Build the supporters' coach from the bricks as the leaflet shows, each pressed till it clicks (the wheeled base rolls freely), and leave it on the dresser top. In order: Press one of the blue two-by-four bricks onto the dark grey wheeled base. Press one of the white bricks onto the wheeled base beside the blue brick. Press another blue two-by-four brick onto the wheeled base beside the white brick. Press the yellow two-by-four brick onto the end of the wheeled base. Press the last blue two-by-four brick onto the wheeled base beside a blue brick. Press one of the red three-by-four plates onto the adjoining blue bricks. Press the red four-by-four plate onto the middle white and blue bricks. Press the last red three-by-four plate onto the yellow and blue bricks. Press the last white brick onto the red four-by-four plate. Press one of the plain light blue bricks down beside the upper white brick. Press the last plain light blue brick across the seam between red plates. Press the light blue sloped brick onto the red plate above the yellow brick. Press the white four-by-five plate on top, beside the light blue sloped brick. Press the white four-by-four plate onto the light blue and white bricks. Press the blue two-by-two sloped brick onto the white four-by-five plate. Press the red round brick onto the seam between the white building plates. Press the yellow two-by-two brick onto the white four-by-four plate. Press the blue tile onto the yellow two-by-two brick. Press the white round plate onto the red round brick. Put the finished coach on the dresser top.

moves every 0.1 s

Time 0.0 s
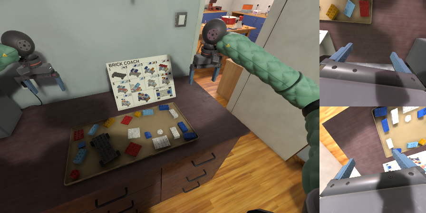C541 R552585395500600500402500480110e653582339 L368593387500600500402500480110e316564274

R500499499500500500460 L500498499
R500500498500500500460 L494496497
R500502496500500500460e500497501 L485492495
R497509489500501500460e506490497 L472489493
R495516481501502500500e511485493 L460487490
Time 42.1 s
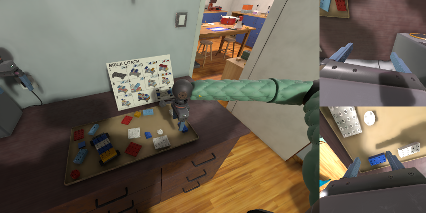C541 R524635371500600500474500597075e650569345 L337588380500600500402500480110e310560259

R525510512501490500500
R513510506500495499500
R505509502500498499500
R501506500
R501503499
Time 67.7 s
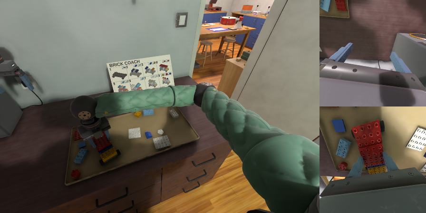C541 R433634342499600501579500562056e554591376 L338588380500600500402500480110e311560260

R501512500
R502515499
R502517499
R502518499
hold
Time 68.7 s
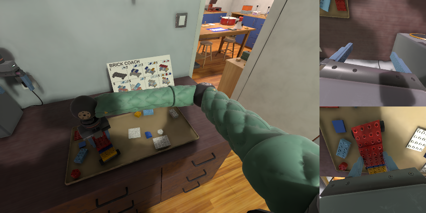C541 R433634343499600501579500562056e554591377 L337588381500600500402500480110e311561261

hold
hold
hold
R502510498
R502503498
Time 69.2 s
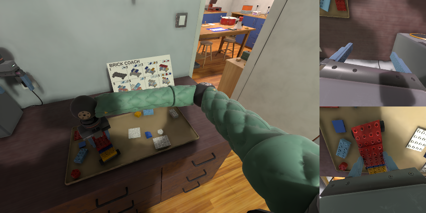C541 R433634343500600501579500562056e554591377 L337588381500600500402500480110e311560260

R502497499
R502492499
R502490498
R502492498
hold
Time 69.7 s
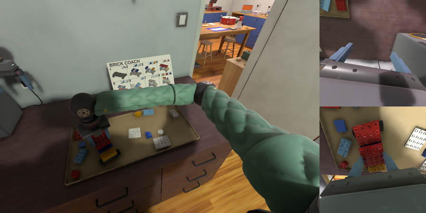C541 R434631342500600500579500562056e554589376 L338587380500600500402500480110e311560259

R501498499
hold
hold
hold
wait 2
R501501500
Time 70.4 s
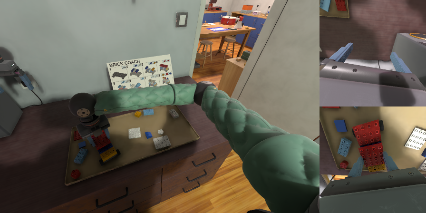C541 R434631342500600500579500562056e554589376 L338588380500600500402500480110e311560259

R501504501
R501505500
R501506500
R501506499
R501505499
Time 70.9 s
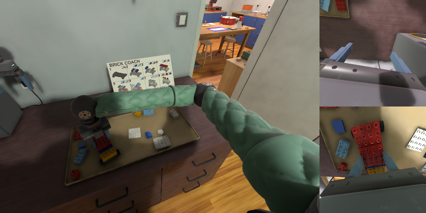C541 R434634342500600500579500562056e555591376 L338588380500600500402500480110e311560259

R501506499
R501509499
R501512499
R501515500
R501517499
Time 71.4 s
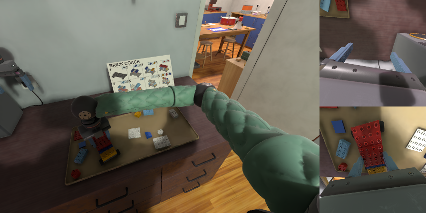C541 R433635343499600501579500562056e554591377 L337588380500600500402500480110e311560260

R501518499499500499500
R501516499
R501517499
R502518498
R502518498
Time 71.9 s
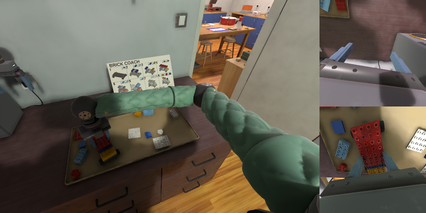C541 R433635343500600500579500562056e554591377 L337588381500600500402500480110e311560260

hold
hold
hold
hold
hold
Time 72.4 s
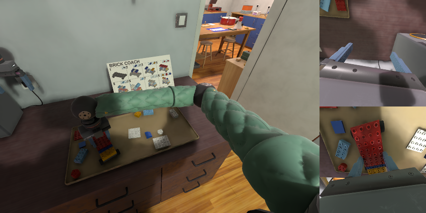C541 R433635343500600500579500562056e554591377 L337588381500600500402500480110e311561260

R502511498
R502504498
R501501498
R501500498500500500510
R502499498500500500509
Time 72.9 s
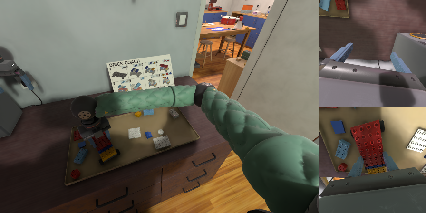C541 R433635342500600500579500562066e554591376 L338588380500600500402500480110e311560259

hold
hold
R501498499
R501493499
R500489499500499500500
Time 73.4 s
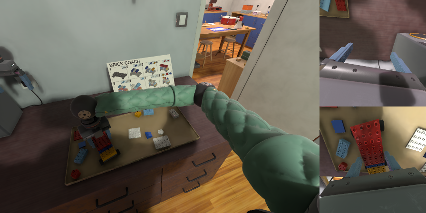C541 R434633342500600500579500562065e554591376 L338588380500600500402500480110e311560259

R498491501500497500500
R494495502500494500503
R485498507500486500500
R475499512500477500500
R467499515500471500500
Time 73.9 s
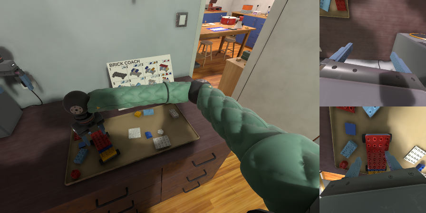C541 R425632346501600500559500581068e548587377 L338588380500600500402500480110e311560259

R463498516500468501500
R463498517500467501500
R463499517500466501500
R463501517501466501500
R464504517501468501500
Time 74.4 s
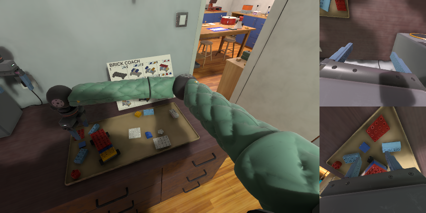C541 R405633356501600500501500600068e531580375 L338588380500600500402500480110e312560259

R465506516500469501500
R468508515500471501500
R476511511501478500500
R485511507501486501500
R492510503500492501500
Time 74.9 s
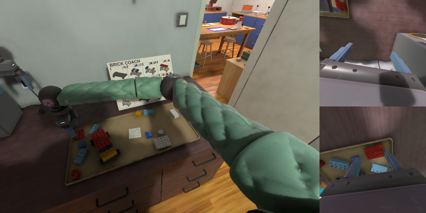C541 R391638363500600500461500592068e518578372 L338588380500600500402500480110e312560259

R498509501
R501506499501499500500
R501503499
hold
hold
hold
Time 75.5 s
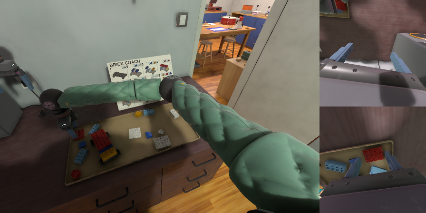C541 R391641363501600500460500591068e517579371 L338588380500600500402500480110e312560259

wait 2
R501502500
R501506500
R502508499
R502507499
R501507499
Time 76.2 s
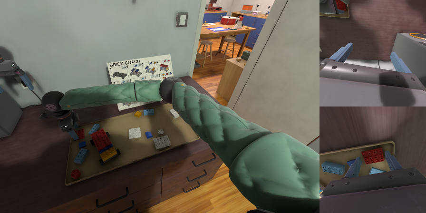C541 R391644363501600500460500592068e517581371 L338588380500600500402500480110e312560259

R501507499
R501504499
hold
hold
R501499499500500501490
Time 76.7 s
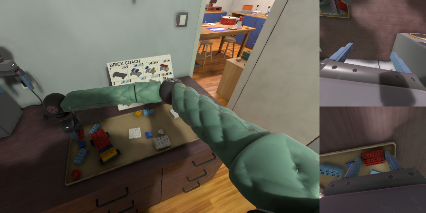C541 R391647363500600500460500592068e517582371 L338588380500600500402500480110e312560259

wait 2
R501498499
hold
R501500499
R501501499500500500460
R501501499500500500460
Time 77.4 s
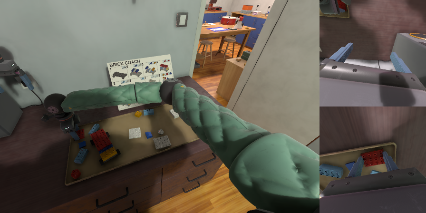C541 R391648363500600500460500592056e517582371 L338588380500600500402500480110e312560259

R501499499500500500490
R501491499500500500490
R502480499500500500490
R504468498500502500500
R508461496500505500500
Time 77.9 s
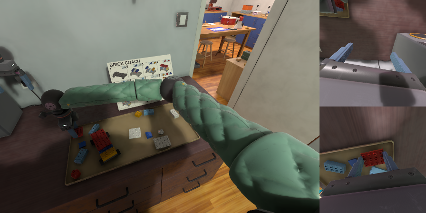C541 R391640362500600500461500592056e518579372 L338588380500600500402500480110e312560259

R519464490500513500500
R530474482499522500500e520502506
R539485477499529500500e527510506
R544495475500532499500e530513505
R547498473500534499500
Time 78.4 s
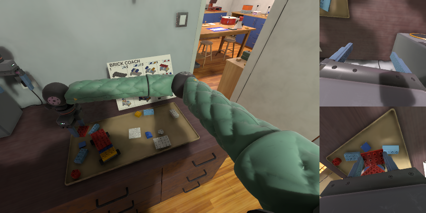C541 R407629353499600500502500600056e532578376 L338588380500600500402500480110e312560259

R546500472499533499500
R547500472499534500500
R545500473500534500500
R544499474500533499500
R541499475499530499500
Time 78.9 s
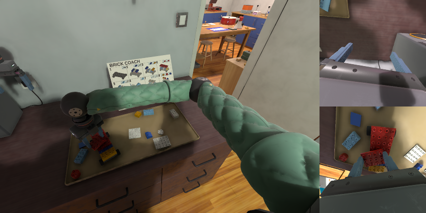C541 R431629339500600501560500580056e550585377 L338588380500600500402500480110e311560259

R532501481499523500500
R522502487500516500500
R512502493500509499500
R505501496
hold
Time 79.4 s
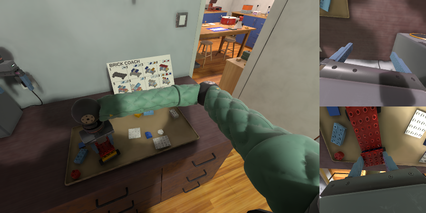C541 R441630333500600500579500561056e557589376 L338588380500600500402500480110e311560259

R501499499
hold
hold
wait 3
R501500499
R501503499
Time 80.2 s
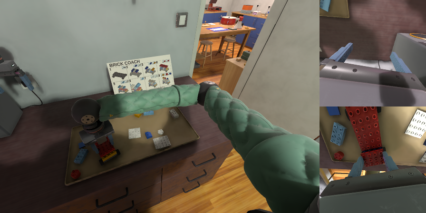C541 R441631333500600500579500562056e558589376 L338588380500600500402500480110e311560259

R502505500
R502506500
R501505499
R500505499
R501505499
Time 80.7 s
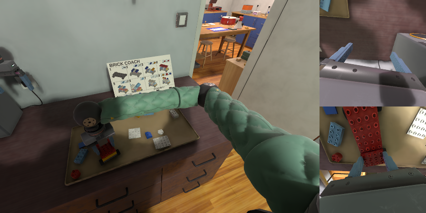C541 R441634333500600500579500562056e558591376 L338588380500600500402500480110e311560259

R501507499
R501510499
R501513499
R501515499
R502516499
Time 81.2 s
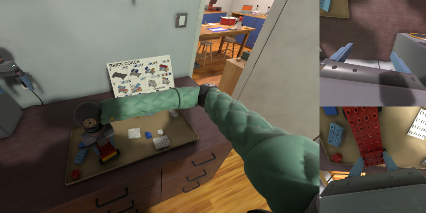C541 R440635334500600501579500562056e558592376 L337588380500600500402500480110e311560260

R502515499
R502515498
R502516498
hold
hold
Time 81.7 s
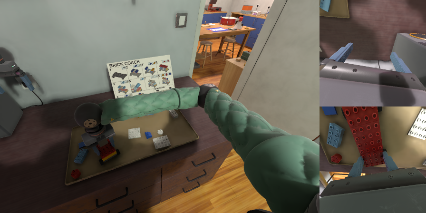C541 R440635334500600500579500562056e558592376 L337588380500600500402500480110e311561260

R502509498
R502503498
R502501498
R502499498500500500510
R502499498500500500509
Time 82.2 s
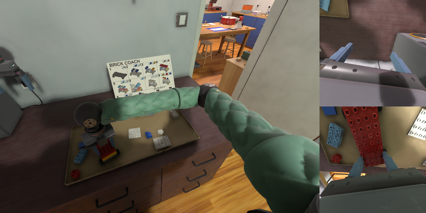C541 R441635333500600500579500562057e558592376 L338588380500600500402500480110e311560259

R502499498
hold
R501498499
R501493499
R502488499
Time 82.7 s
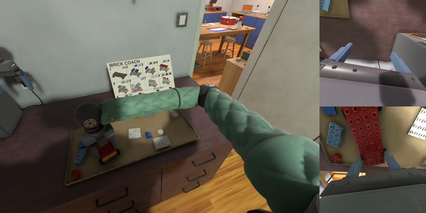C541 R441634333500600500579500562065e558592376 L338588380500600500402500480110e311560259

R503490501
R506495504
R516498512500501500500
R528499522500502500477
R537499530500503500500
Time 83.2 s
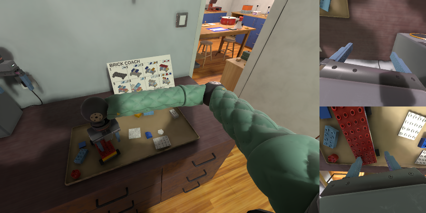C541 R448632339500600500580500560065e567589376 L338588380500600500402500480110e312560259

R541499532500503500500
R542499533500503500500
R543499535500503500500
R543499535500503500500
R543499535500503500500
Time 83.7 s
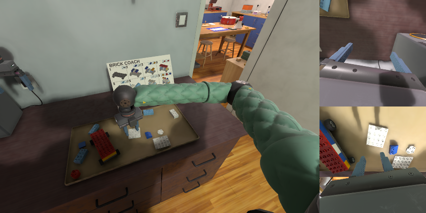C541 R469632357500600500583500556042e594586373 L337588380500600500402500480110e311560259

R543499535500503500500
R543499535500503500500
R542499534500503500500
R543499535501503500500e536491486
R543499534501503500500e534490486
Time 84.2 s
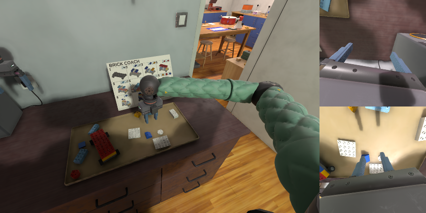C541 R492632376500600500586501551042e618582364 L337588380500600500402500480110e311560259

R543499534500503500500
R544501535500503500500
R542504534500503500500
R541507533500503499500
R537509530500503499500
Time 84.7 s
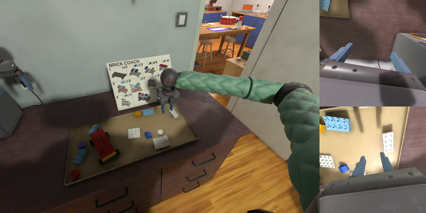C541 R512633393500600499588501547042e634579355 L337588380500600500402500480110e310560259

R528510523501502500500
R519511515
R511511507501501500500
R505509502
R501506500
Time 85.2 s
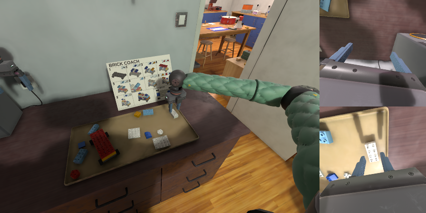C541 R523640402500600500590500544042e639580352 L337588380500600500402500480110e310560259

R500503499
R501501499
hold
hold
hold
R500502499
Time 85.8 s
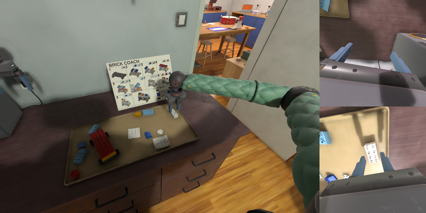C541 R523641402500600500590500544042e639581351 L337588380500600500402500480110e310560259

R500507499
R500509499e495503503
R501509500
R501509500
R501508499
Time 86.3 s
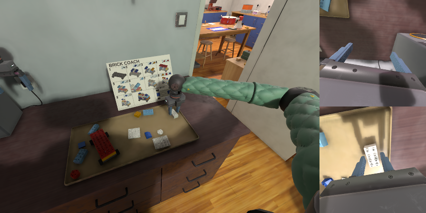C541 R523646402500600500590500544042e639582352 L337588380500600500402500480110e310560259

R501504499
R501501499
hold
hold
R501499499500500500460
R501499499500500500460
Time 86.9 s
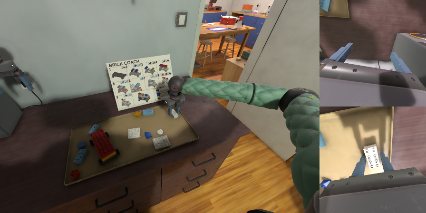C541 R523648402500600500590500544037e639583351 L337588380500600500402500480110e310560259

R501499500500500500463
hold
R499497498500499500500
R495495495500497500500
R485491489500491500500
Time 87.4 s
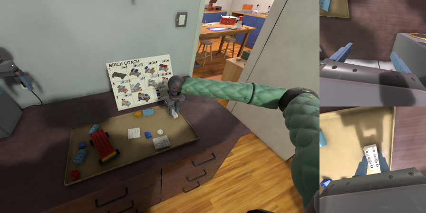C541 R522647402500600500589500545030e638582352 L337588380500600500402500480110e310560259

R472486481500484501500
R463482476500480500500
R458479473500477500500
R457479473500476500500e465495522
R458479472500476500500
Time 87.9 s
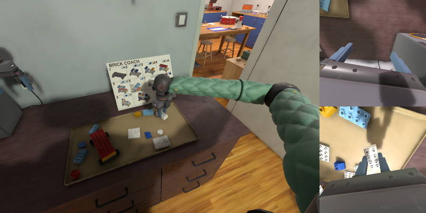C541 R502638390500600500566500575030e625581361 L337588380500600500402500480110e310560259

R458479472499476500500
R457480471499475501500
R456482472500475501500
R456486472500476500500
R454490470500475500500
